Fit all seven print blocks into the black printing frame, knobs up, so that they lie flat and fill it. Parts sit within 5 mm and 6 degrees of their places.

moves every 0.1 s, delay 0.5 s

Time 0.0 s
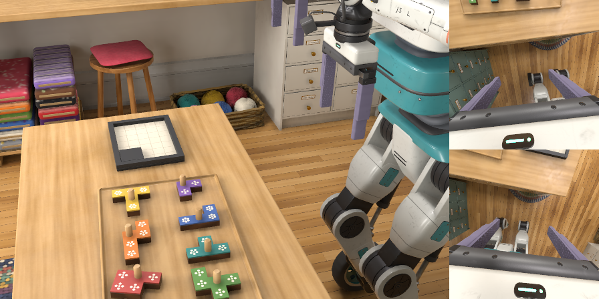C532 R542624576500600500470500595128e536567650 L562639495500600500470500595128e617582445

hold
B502500496
B506500487
B513500474
B519499460
R499501501 L498500501 B524499449
B528498440
R500500501 B532498433
B535498428
B536498426
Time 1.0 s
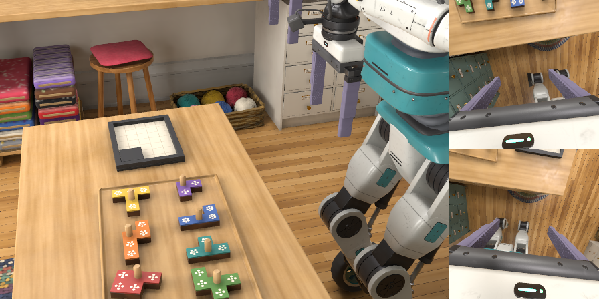C532 R538624580500600500475500597128e537567653 L554639498500600500475500597128e609582444

B535498426
L500500501 B533497428
B531498433
B528498440
B524499450
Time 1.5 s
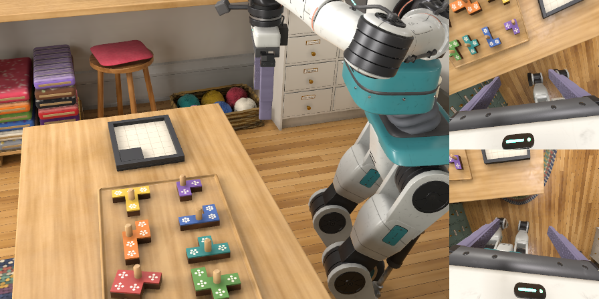C532 R526624599500600500497500600128e541568672 L524639515500600500497500600128e563582451

L501500499 B519499461
B512500474
R500500499 B506500487
R500499498 L501499498
hold
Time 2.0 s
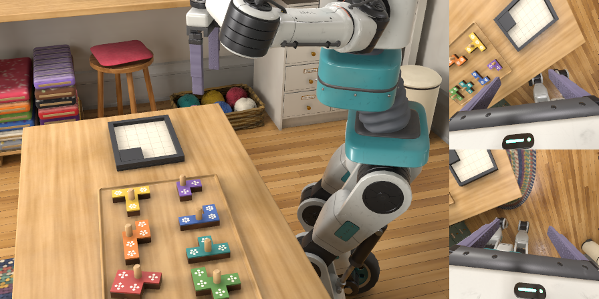C532 R518624623500600500523500597128e551568690 L493639543501600500523500597128e515582472

R500500500
hold
hold
hold
L500500498500500500460
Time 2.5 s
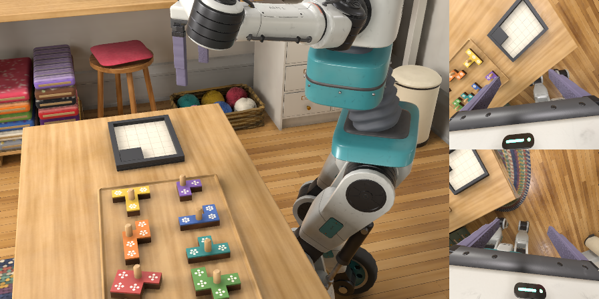C532 R516624632500600500532500595128e555568695 L485639554500600500531500595128e500582481

L499503491500500500460
L497507482500500500460
L494511469
L493514459500500500460
L492516452500500500460
L491517449499500500466
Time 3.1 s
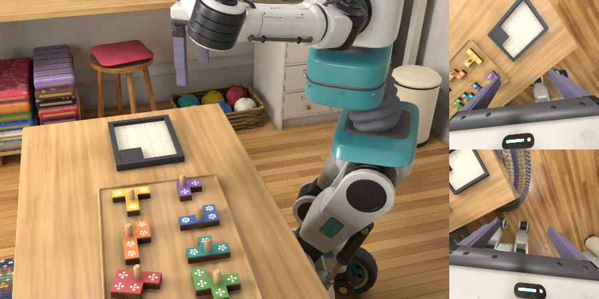C532 R516624632500600500531500595128e555568695 L485639553500600500531500595128e501582480

L491517448
L491517447
L491517447
L491518448
L491518448
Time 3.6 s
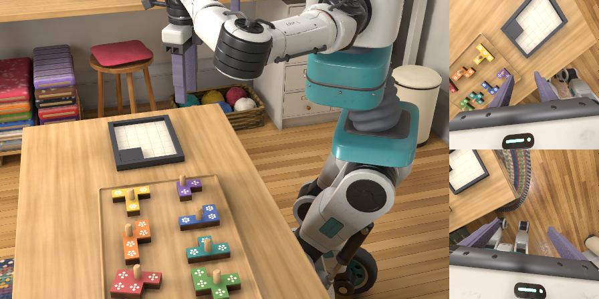C532 R516624631500600500531500595128e555568695 L482646532500600501531499595043e512590467

L491517448
L491517448
L491517448
Re500500500 L491517448e515507496
L490517448
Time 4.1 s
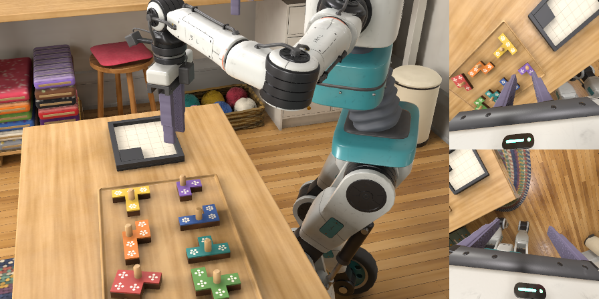C532 R516624631500600500531500595128e555568695 L477656503501600500531500595040e530597454

L490517448
L491518448
L491517448
L491517449
L491515454
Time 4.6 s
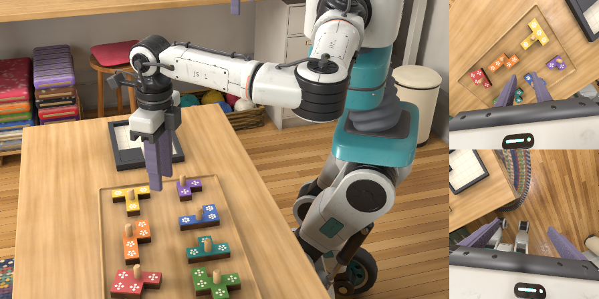C532 R516624631500600500531500595128e555568695 L472666475501600500531499595040e542601450

L492513462
L494509474
L496505484
L498502493
hold
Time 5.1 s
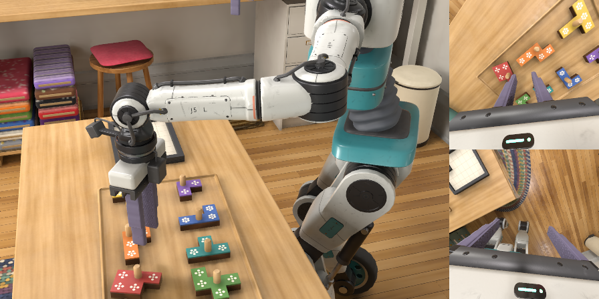C532 R516624631500600500531500595128e555568695 L467675446501600500531499595040e542601450

hold
L498510500
L498520500500500500488
L498521501
L499516501
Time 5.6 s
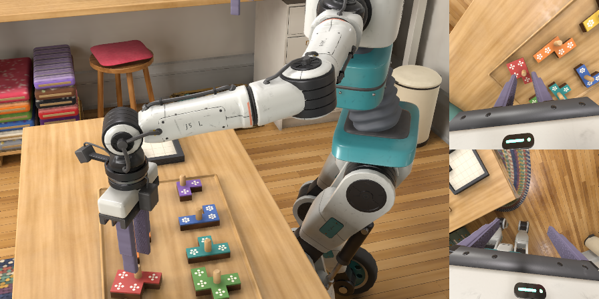C532 R516624631500600500531500595128e555568695 L465679436500600500531500595040e538600451

L500508500
hold
hold
L500499501500500501472
hold
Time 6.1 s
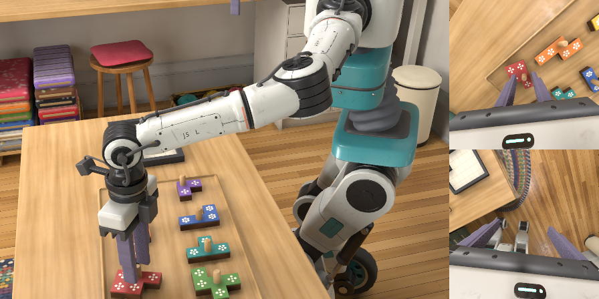C532 R516624631500600500531500595128e555568695 L465685436501600500531500595040e536600452

L500500500500500500500
hold
hold
hold
L500492500
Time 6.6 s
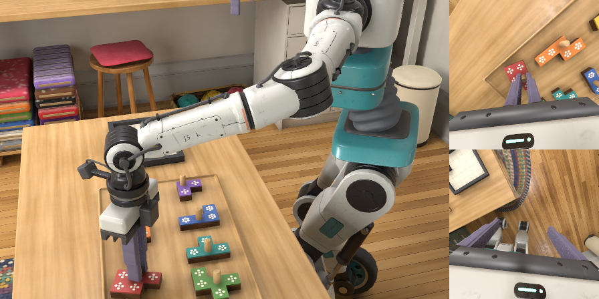C532 R516624631500600500531500595128e555568695 L465687436500600500531500595013e536600452

L500483500
L500475502
L500471507500501500500
L498473518500507500500
L497479529500514499500
L497488542500523499500
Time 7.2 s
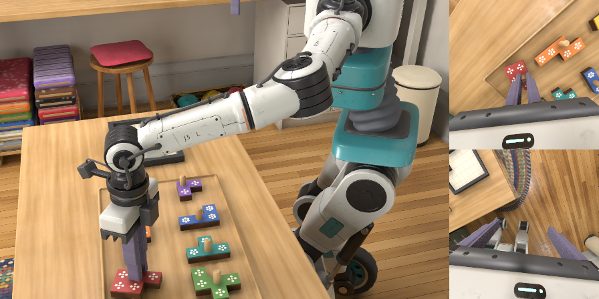C532 R516624631500600500531500595128e555568695 L465686436500600500531500595013e536600452

L496495552500529500500
L496499555501532500500
L496500556501533500500
L496501556501532500500
L496500555500532499500
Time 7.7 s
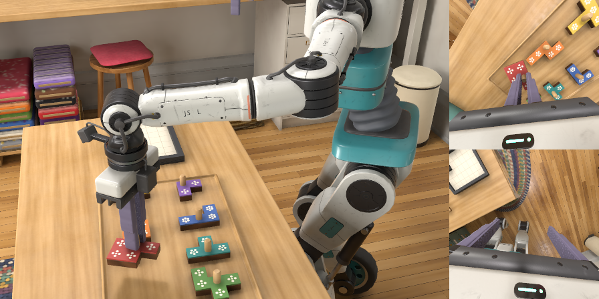C532 R516624631500600500531500595128e555568695 L464673441499600500538501592013e539600451

L496500555500533499500
Re500500500 L496500556501533500500e476495511
L496500556501532500500e474493514
L495499555501532500500e471493517
L496501555500532500500e470493520
